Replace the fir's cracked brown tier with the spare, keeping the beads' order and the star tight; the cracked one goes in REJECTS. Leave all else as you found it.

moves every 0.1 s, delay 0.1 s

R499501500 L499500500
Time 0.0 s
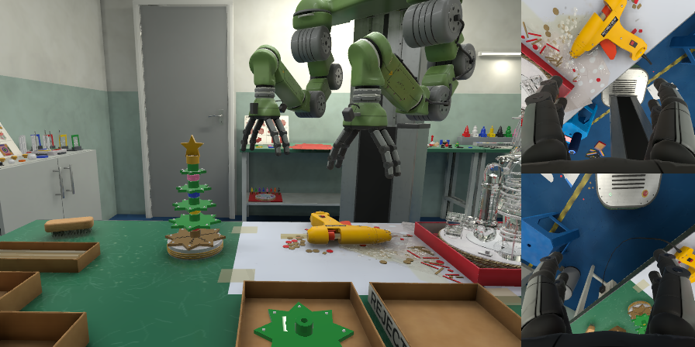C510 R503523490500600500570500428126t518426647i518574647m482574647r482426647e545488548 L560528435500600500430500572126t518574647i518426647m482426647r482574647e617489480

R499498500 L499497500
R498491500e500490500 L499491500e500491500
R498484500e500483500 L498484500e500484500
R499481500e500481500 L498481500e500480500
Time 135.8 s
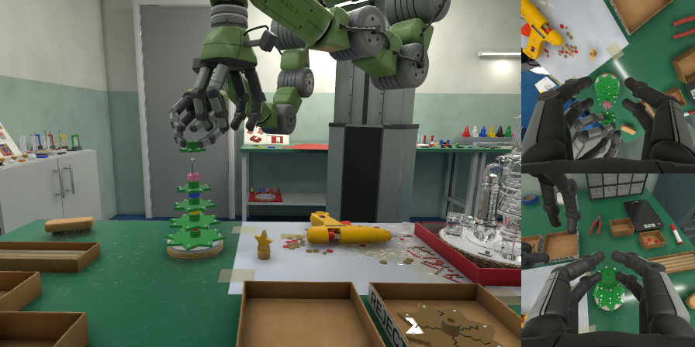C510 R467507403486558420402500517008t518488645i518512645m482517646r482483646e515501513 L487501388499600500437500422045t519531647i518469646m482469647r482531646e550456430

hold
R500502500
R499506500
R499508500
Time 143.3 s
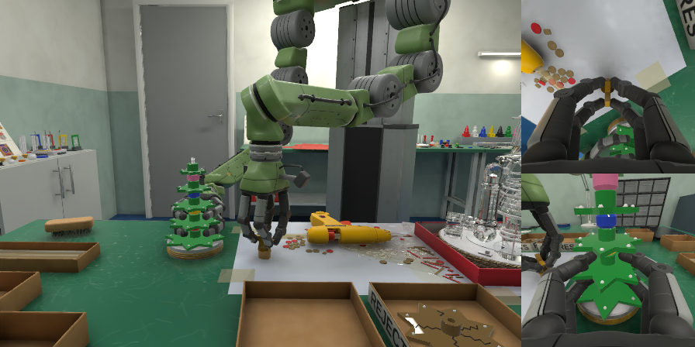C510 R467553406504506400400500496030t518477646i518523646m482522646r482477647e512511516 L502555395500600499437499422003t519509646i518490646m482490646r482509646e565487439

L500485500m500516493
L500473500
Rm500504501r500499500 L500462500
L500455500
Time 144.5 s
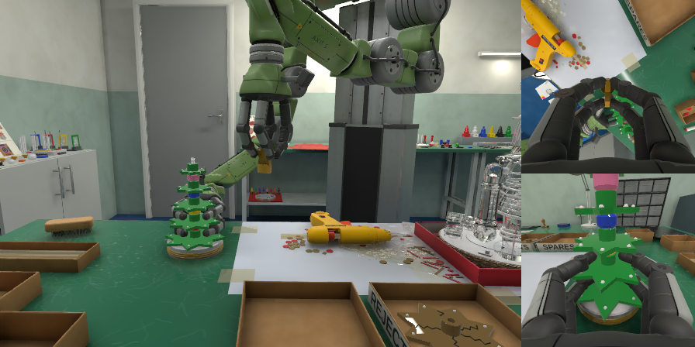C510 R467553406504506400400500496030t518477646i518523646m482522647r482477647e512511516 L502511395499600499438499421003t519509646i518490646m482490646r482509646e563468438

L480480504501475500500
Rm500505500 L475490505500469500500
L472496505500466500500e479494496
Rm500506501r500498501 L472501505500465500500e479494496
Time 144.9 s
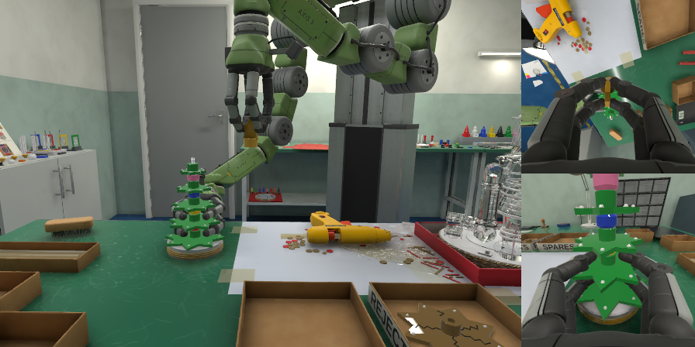C510 R467553406504506400400500496030t518477646i518523646m482522646r482477646e512511516 L494502396500600499467499406003t519509646i518490646m482490646r482509646e556463435

L472501505500465500500e478496496
L473501505500465500500
L473500505500464501500
L472501505500464501500e478498497
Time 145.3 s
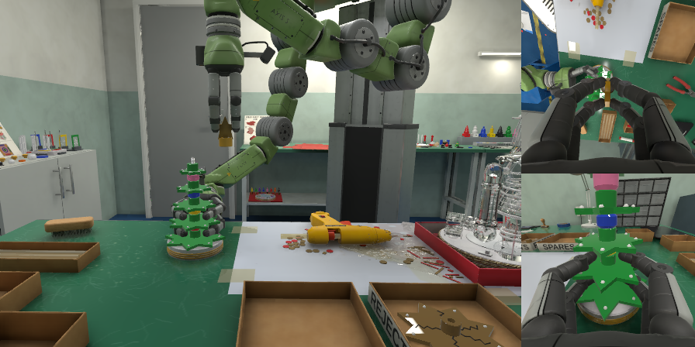C510 R467553406504506400400500496030t518477646i518523646m482523646r482477647e512511516 L483502398501600500516499401003t519509646i518490646m482490646r482509646e547461434

L472501505500465500500
L473501505499466500500
L475501505499468501500
Rr500497500 L481501504500475501500
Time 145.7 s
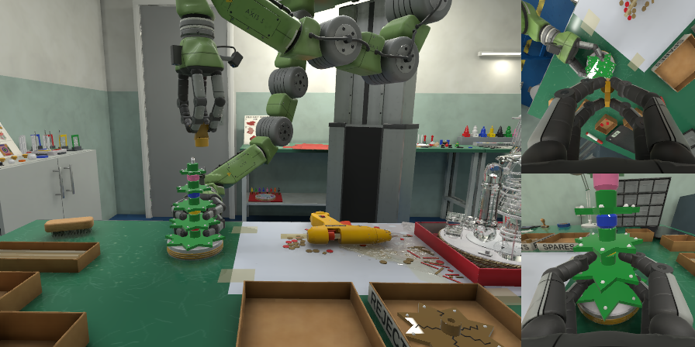C510 R467553406504506400400500496030t518477646i518523646m482523646r482477647e512511516 L471502401502600500562499421003t519509646i518490646m482490646r482509646e537460432

L488500502500484501500
L494500501500492501500
Rm500506502r500497501
hold
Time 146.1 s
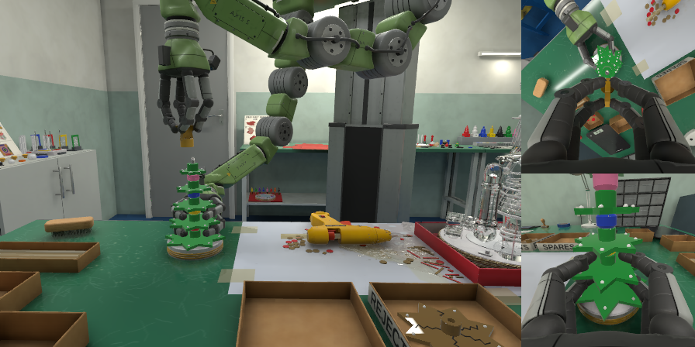C510 R467553406504506400400500496030t518477646i518523646m482522646r482477646e512511516 L465503402501600500580499440003t519509646i518490646m482490646r482509646e533460432

hold
Rm500506501 L501500499
hold
L501500498
L501500498
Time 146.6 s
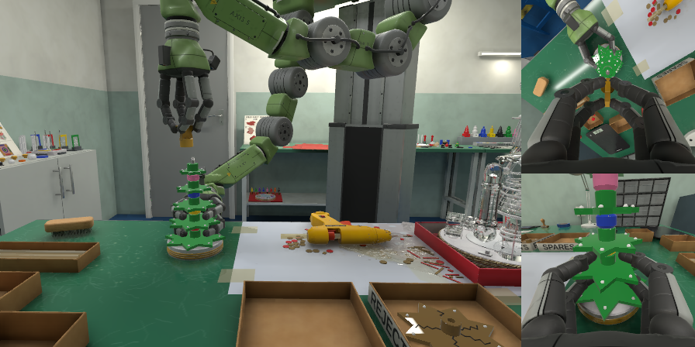C510 R467553406504506400400500496030t518477646i518523646m482523647r482477647e512511516 L465503402501600500580499440003t519509646i518490646m482490646r482509646e533460432

hold
hold
L502503503
L504506506
L505509508
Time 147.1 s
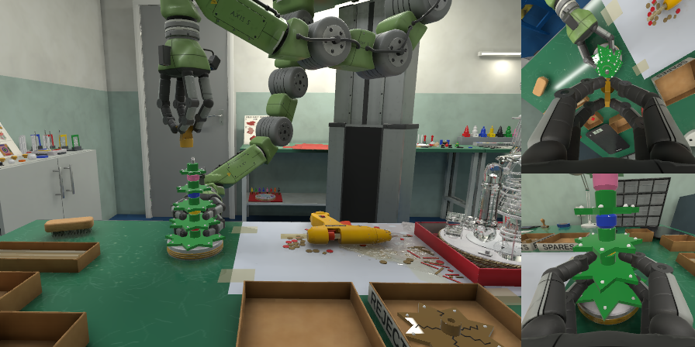C510 R467553406504506400400500496030t518477646i518523646m482523647r482477647e512511516 L466503402501600500580499440003t519509646i518490646m482490646r482509646e533461432

L505510508
L504511505
L502511502
Rm500507500 L500510500
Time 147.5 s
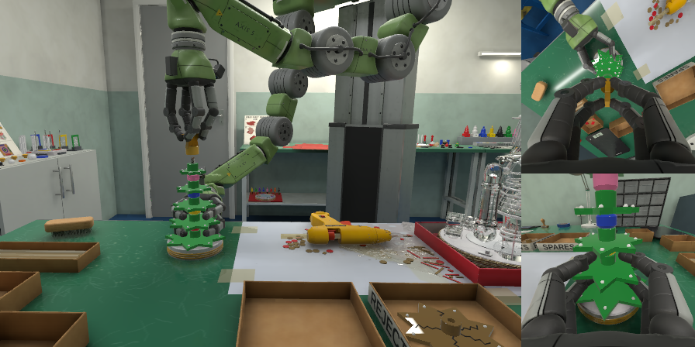C510 R467553406504506400400500496030t518477646i518523646m482523647r482477647e512511516 L467507405501600500580499440003t519509646i518490646m482490646r482509646e535465434

L500508500500502500500
L500504500500512500500
L501502500500525500500
Rm500506501 L500502500500538500500
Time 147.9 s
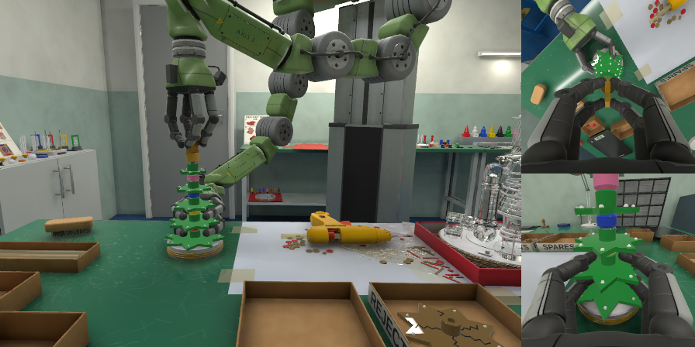C510 R467553406504506400400500496030t518477646i518523646m482523646r482477647e512511516 L467510405500600500576499435003t519508646i518490646m482490646r482509646e536467434

L500502500500547500500
L500502500500552500500
L500502500500553499500
Rm500505501 L500502500500553499500e502489501
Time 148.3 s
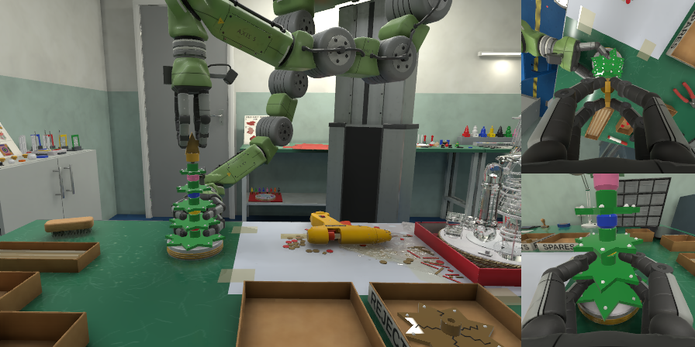C510 R467553406504506400400500496030t518477646i518523646m482524646r482477647e512511516 L467510404500600499525499403002t519508646i518490646m482490646r482509646e536464434

Re500500500 L500502500500553500500
Rm500505502 L500502500500553500500
Rm500504502 L500501500500553500500
L500501500500552500500
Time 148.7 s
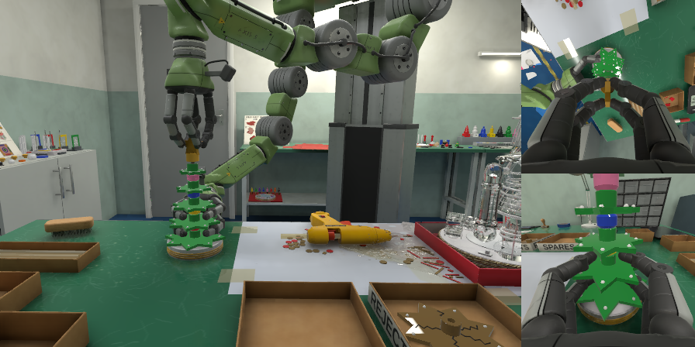C510 R467553406504506400400500496030t518477646i518523646m482524646r482477647e512511516 L467510404499600499453499412002t519508646i518490646m482490646r482509646e537461435

L500502500500549500500t500492497i500512495m500512495r500488495
L500502501500532500500t500497499i500504499m500504499r500496499
Lt500501500i500499500m500499500r500501500
L500502500t500501500i500499500m500499500r500501500
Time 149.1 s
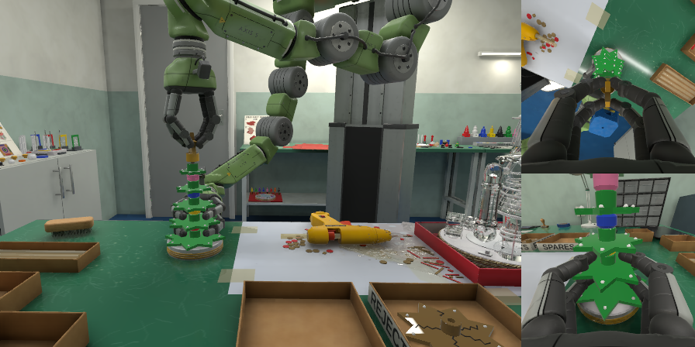C510 R467553406504506400400500496030t518477646i518523646m482524647r482477647e512511516 L467510404499600499410499457003t519509646i518489646m482490646r482509647e538458435

Lt500502500i500499500m500498500r500501500
Rm500504500r500497500 L500500500500500500500t500502500i500498500m500498500r500502500
Rm500504500 Lt500506500i500494500m500494500r500506500
Lt500511500i500489500m500489500r500511500
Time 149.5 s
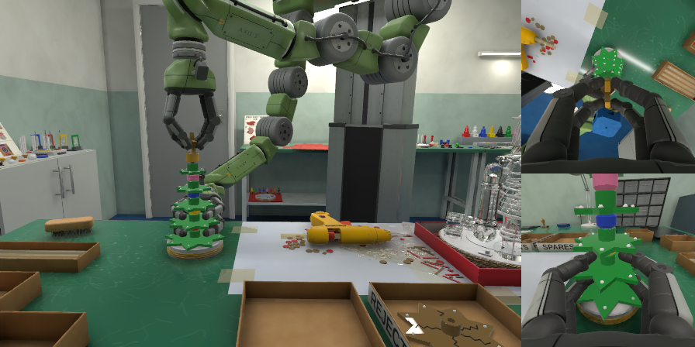C510 R467553406504506400400500496030t518477646i518523646m482523647r482477647e512511516 L467511405499600500409499458008t519511647i518487647m482488646r482511647e538458435

Lt500516500i500485500m500484500r500515500
Lt500514500i500487500m500487500r500514500
Rm500504501
Lm500496500
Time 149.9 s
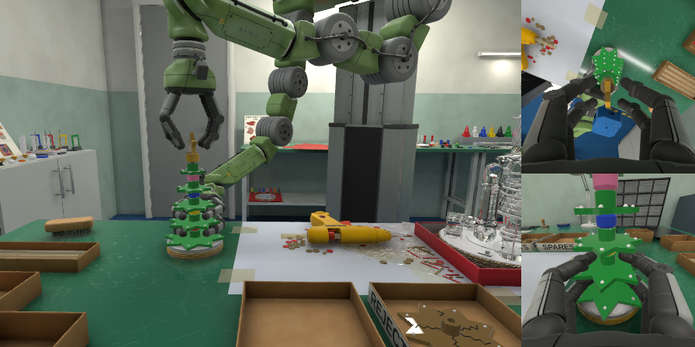C510 R467553406504506400400500496030t518477646i518523646m482523647r482477646e512511516 L467510405499600500409499458037t519527647i518474647m482474646r482525647e538458435

hold
hold
Rm500503501r500497501
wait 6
Rm500503500
Rr500498500
hold
hold
Rr500498501 L501498480500504500500e495496488
Re500501500 L498496462500508499500e488494477
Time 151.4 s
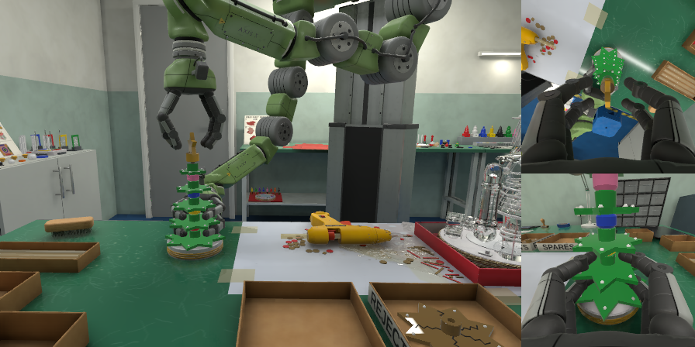C510 R467553406504506400400500496030t518477646i518523646m482523646r482477646e512511516 L467510405499600500409499458044t519530647i518470647m482470646r482530647e538458435

R503508502 L484497463500509500500
Re499499500 L470499481500509500500e470482483
Re499499499 L463499510500509500500e470485499
L466499535500509501500m500504500e478492514
